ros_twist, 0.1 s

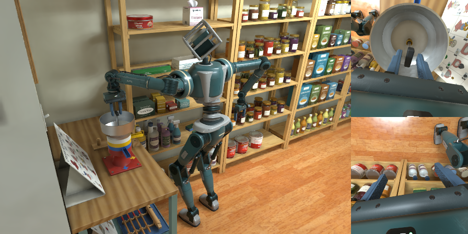R -4 -449 756, -1 0 -100, 0 100 0, 110. L 106 643 1119, -2 0 -100, 26 96 -1, 34. Base. Camera -1065 1323 1751, 64 -62 -45, -69 -72 0

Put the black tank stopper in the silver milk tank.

right_twist: {linear: {x: 0.000, y: 0.000, z: 0.000}, angular: {x: 0.00, y: 0.00, z: 0.00}}
right_gripper: {position: 0.110}
left_twist: {linear: {x: 0.000, y: 0.000, z: 0.065}, angular: {x: 0.00, y: 0.00, z: 0.00}}
left_gripper: {position: 0.034}
cmd_vel: {linear: {x: 0.000, y: 0.000}, angular: {z: 0.00}}
